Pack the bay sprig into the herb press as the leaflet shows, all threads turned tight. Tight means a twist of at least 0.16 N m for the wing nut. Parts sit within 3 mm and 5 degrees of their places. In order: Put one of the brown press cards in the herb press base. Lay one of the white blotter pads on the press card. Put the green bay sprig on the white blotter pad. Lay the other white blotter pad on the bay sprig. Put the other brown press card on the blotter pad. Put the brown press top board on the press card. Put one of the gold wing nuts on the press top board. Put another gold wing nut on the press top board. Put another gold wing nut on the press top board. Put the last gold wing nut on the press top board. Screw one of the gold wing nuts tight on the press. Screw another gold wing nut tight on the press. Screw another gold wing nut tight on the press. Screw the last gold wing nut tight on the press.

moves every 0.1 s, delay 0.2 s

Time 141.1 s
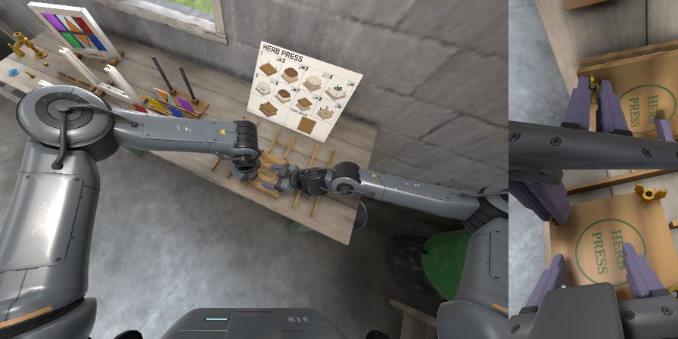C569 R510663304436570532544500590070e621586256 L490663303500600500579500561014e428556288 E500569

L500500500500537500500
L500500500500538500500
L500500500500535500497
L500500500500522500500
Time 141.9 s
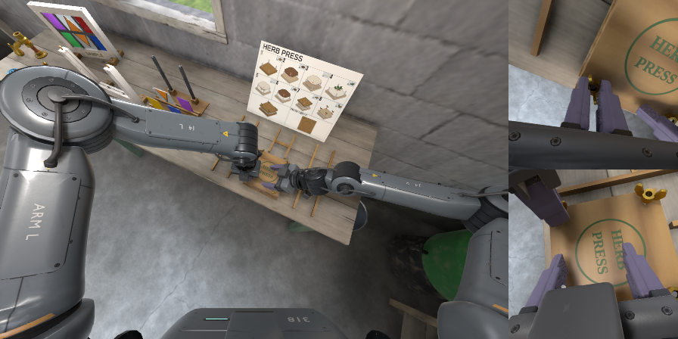C569 R510662304436570532544500590070e621586256 L490662303500600500598500482014e433547286 E500569

L500500500500501500497
L500500499500501500497
hold
L500500499500501500497
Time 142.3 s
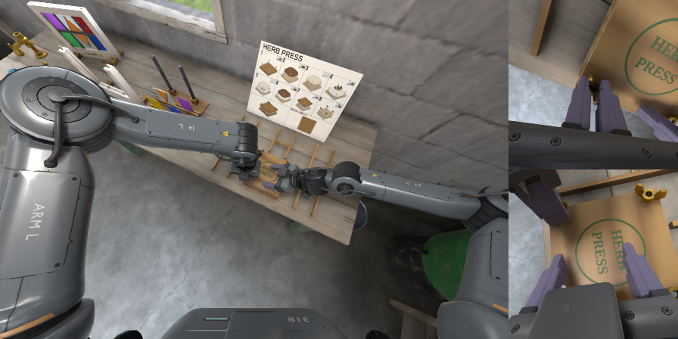C569 R510662304436570532544500590070e621586256 L490662303500600500598500482012e433547286 E500569

hold
hold
L500500500500501500507
hold
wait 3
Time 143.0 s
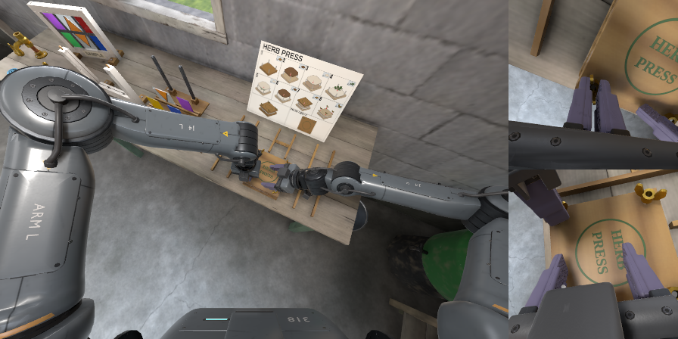C569 R510662304436570532544500590070e621586256 L490662303500600500598500482011e433547286 E500569

hold
L500494500
L501484500
L503476504500501500500
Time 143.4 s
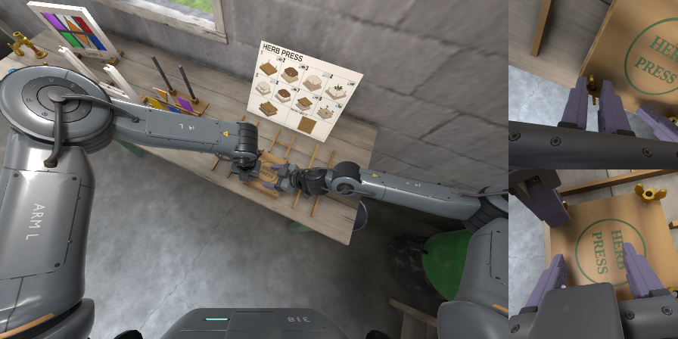C569 R510662304436570532544500590070e621586256 L490662303500600500598500481018e433547286 E500569

L508471511500502500500
L515474521500504500482
L523484530500506500500e528493498
L526497534500506500500
